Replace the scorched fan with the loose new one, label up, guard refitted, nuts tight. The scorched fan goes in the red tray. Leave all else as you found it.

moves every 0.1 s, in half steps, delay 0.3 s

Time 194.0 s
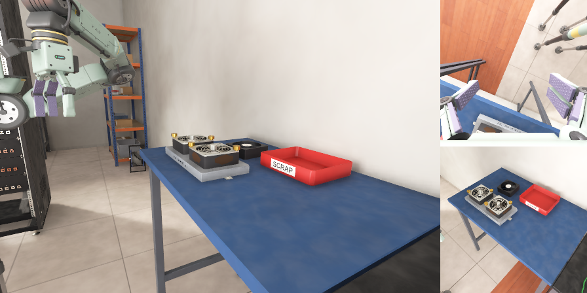C514 R411515383501599489422508561120e410483476

hold
B500499500
B501496500
B501493500
B502489500
B502485500
B503481500
B504478500
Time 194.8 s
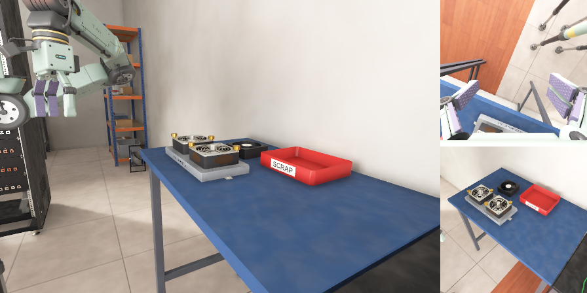C514 R412515383502599489422508561120e411483475

B505475500
B505472500
B505468500
B505466500
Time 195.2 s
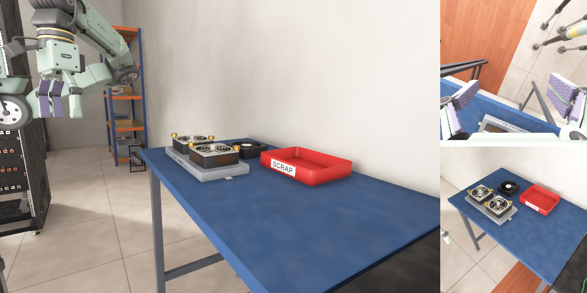C514 R418515378502599489422508561120e417483470

B506464500
B506462500
B507460500
B507458500
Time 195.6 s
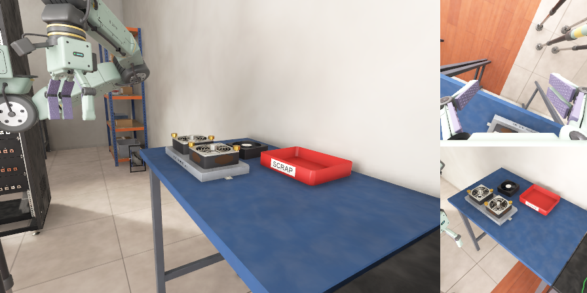C514 R429515370502599489422508561120e428483463

B507456500
B507455500
B508455500
B508454500
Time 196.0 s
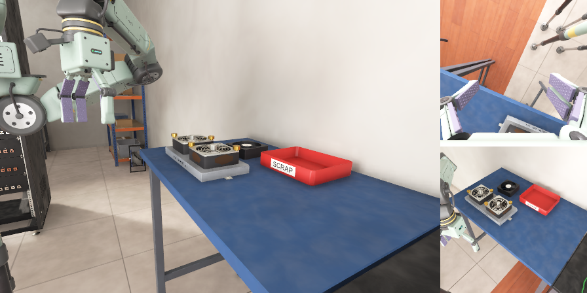C514 R443515360502599489422508561120e442483452

B508455500
B508454500
B507454500
B507456500
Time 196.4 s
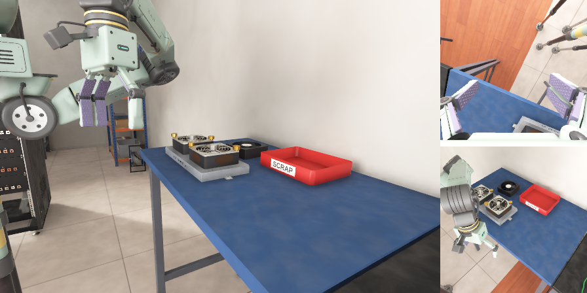C514 R458515348501599489422508561120e457483441

B507456500
B507457500
B507459500
B507461500
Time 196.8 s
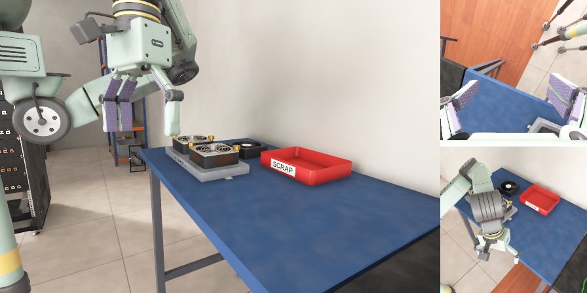C514 R474515337501599489422508561120e473483429

B506464500
B505466500
B505468500
B505471500
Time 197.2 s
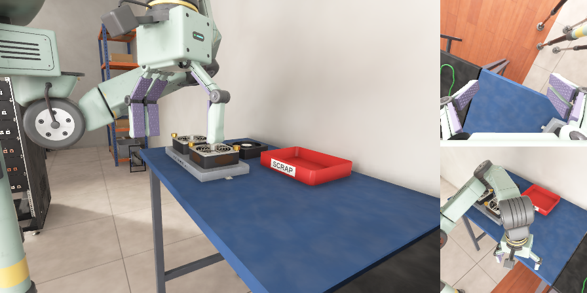C514 R488515326501599489422508561120e487483418

B505474500
B504478500
B503481500
B502485500
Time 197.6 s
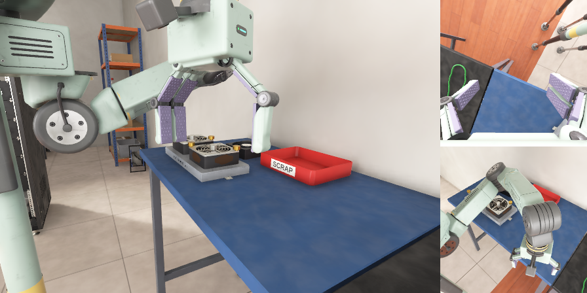C514 R499515318501599489422508562120e498483410

B502488500
B502492500
B501496500
hold
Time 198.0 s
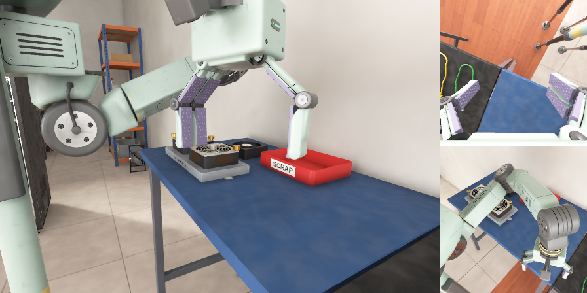C514 R506515313501599489422508561120e505483405

hold
R495502526502504498500
R492506558507508495500
R487508589511514491500
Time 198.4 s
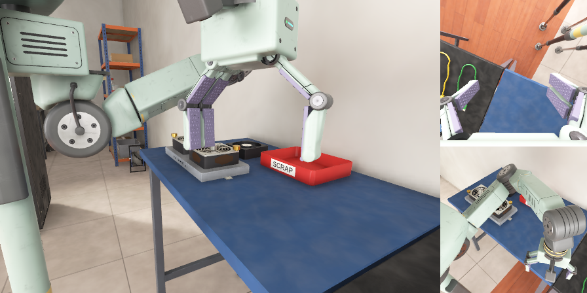C514 R508515311501599489422508561120e507483404

R483508607513516491500
R482508619515518489500e440506595
R481510625515518489500e420496599
R480510625517518492500e402486597
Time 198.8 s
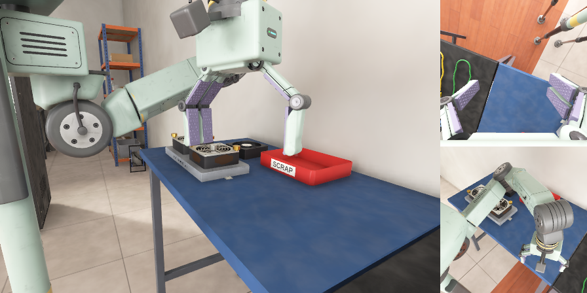C514 R506516322505600493425508566120e503484412

R480510623517520492500e386486593
R481510625519520492500e379494588
R481510625519518492500e360492578
R482510623519518494500e348494569
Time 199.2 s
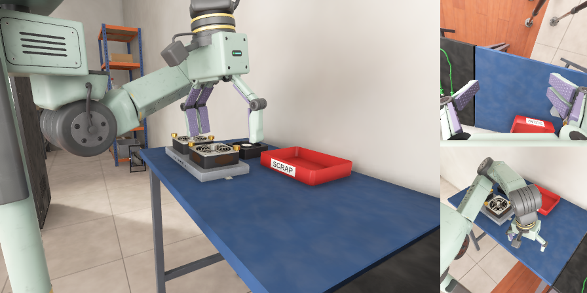C514 R502518347512599502435507576120e488485432

R480510623519518494500e334494554
R480510623519518494500e335506540
R482508623519516494500e329508521
R481510625519516494500e328516507
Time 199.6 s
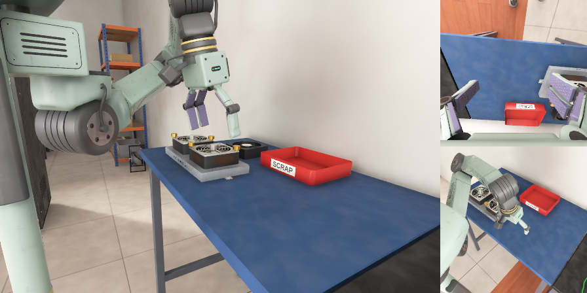C514 R498520374520597512447500585120e458484449

R480510623519516494500e342524492
R482508617519516494500e359528482
R483508611519516494500e385542481
R487506587517512496500e427544489
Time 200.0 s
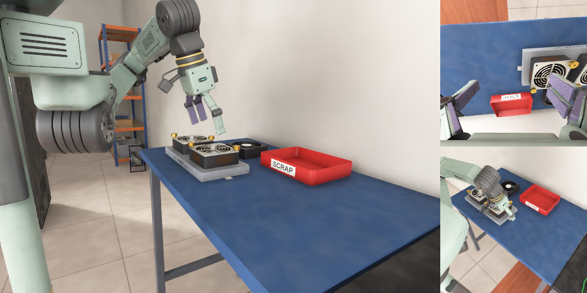C514 R494522400526594521458491590120e423487455

R492504558510508497500e449524487
R497502530506504499500
hold
hold
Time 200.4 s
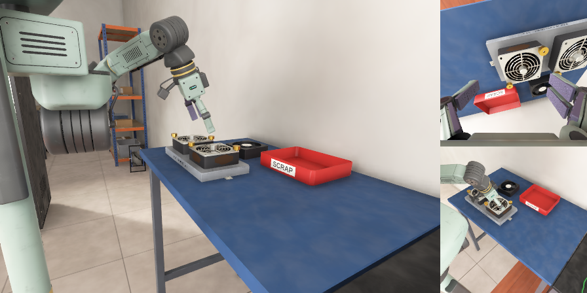C514 R490524422532590529468482593120e398495452

hold
R500500500
hold
hold
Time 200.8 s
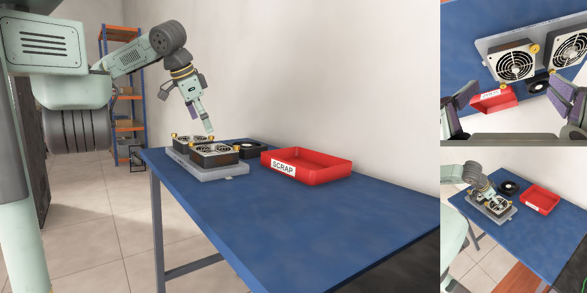C514 R490524426533589531470479593120e394496450

R486506517493498507460
R470514535484498517460e475518493
R454522556467498533460e470496483
R450528559455496546460e489480489
R461538544462496540460e503476494
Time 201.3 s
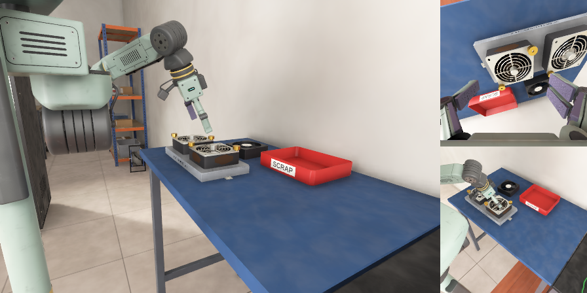C514 R488525428530591528470481593119e394497450

R478548524475498528460e505476494
R491542509491500513460e500486496
R498530502498500504460
R500524500500500500460
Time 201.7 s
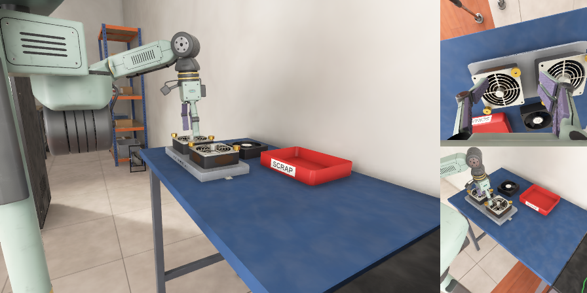C514 R479532438504600502471499596088e390496448

R500522500502500500467
hold
R500504500
hold
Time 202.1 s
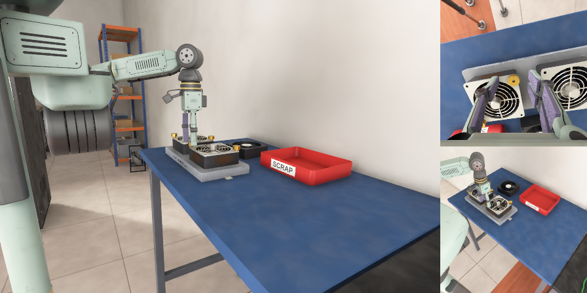C514 R479539439500600499471501596052e390495448

hold
R500500500500500500481
hold
hold
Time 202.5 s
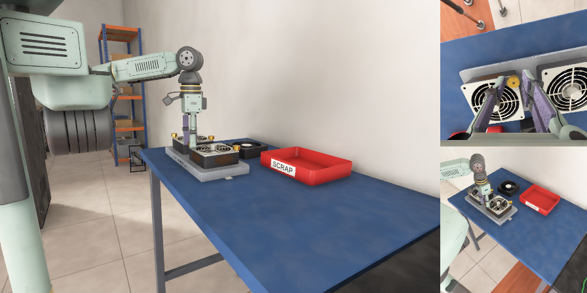C514 R479540439500600500471500596032e390496448

R500500500
hold
hold
R500500500500492500500
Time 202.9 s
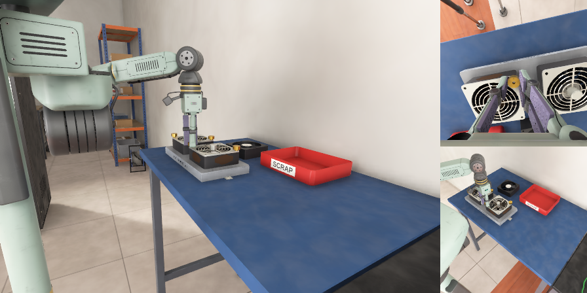C514 R479540439500600500471500596021e390496448

R500500500500450500490
R500498500500404500500e490452479
R500498500500382500500
R500498500500376502500e494454479
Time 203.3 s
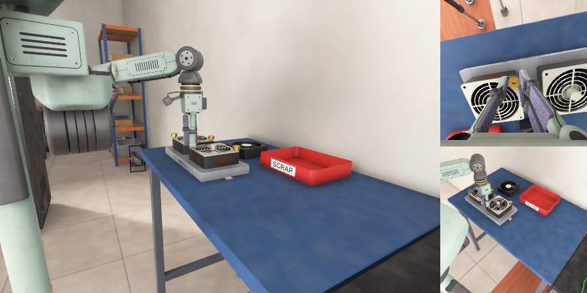C514 R479540439500600500465500594020e390495448

R500498500500376502500e497474488
R500498500500378502500e500494498
R500498500500374502500e502506504
R500498500500378502500e500492498
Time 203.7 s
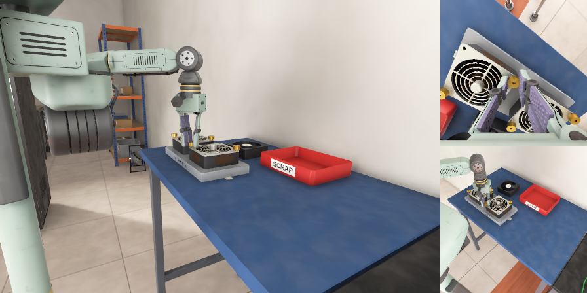C514 R479540439500600500407500536020e388486444

R500498500500378502500e500492498
R500498500500378502500e500502502
R500498500500378500500e500502500
R500498500500374500500e500502500
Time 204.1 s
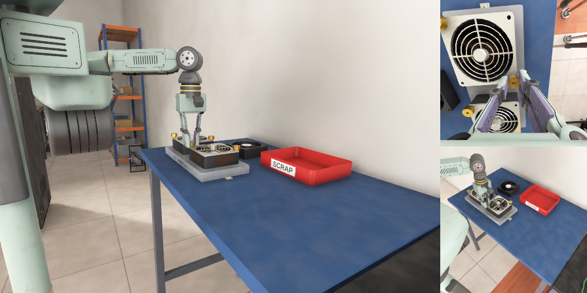C514 R479540439500600500414500449020e388485443

R500498500500374500500e502508504
R500498500500376502500e500494498
R500498500500378502500e500492498
R500498500500378500500e500500500
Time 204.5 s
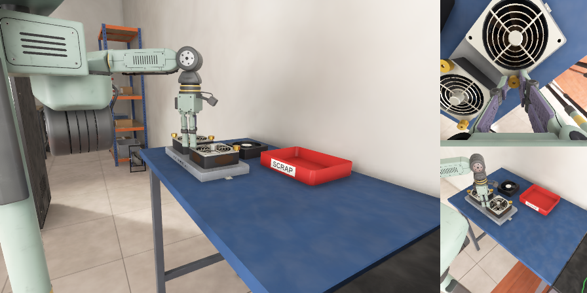C514 R478540439500600500485500401020e388485443

R500498500500378500500e500498498
R500498500500376502500e500500500
R500498500500376502500e502506504
R500498500500374502500e502494498
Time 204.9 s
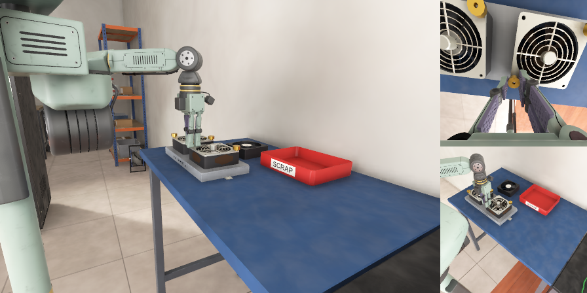C514 R478540439500600499568499427020e388485443

R502498500502376502500e502492498
R502498500502376502500e502498500
R500498500500378502500e502490496
R500498500500386502500
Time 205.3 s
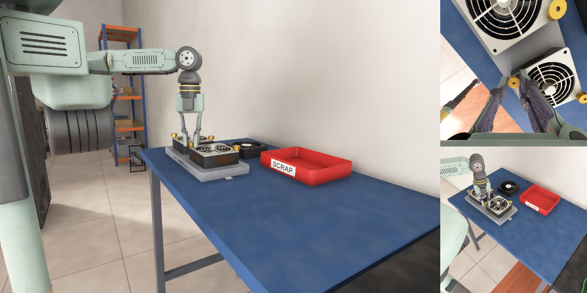C514 R478540439500600499600500508020e388485443

R500498500500426502500
R500498502500472502510
R500498502500498500509
R500498500500512500500
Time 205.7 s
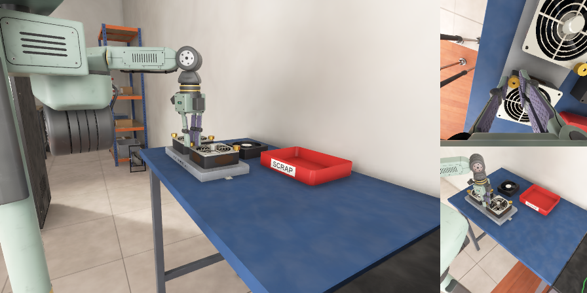C514 R478540439500600500561500579020e388482441

R500498498500552500500e504532519
R500500500500596500500
R500500502500620500500
R500500500500624500500
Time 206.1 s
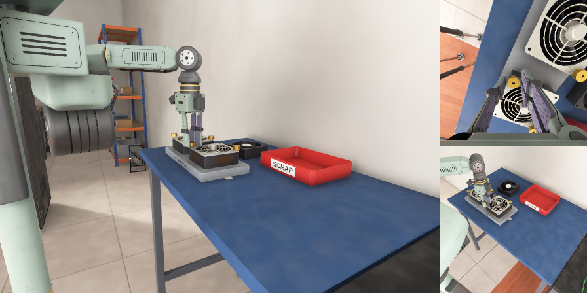C514 R478540439500600500563500578029e388480440

R500500500500624500500e510546521
R500502500500622500500e507524511
R500500500500624500500e500502502
R500500500500620498500e500500500
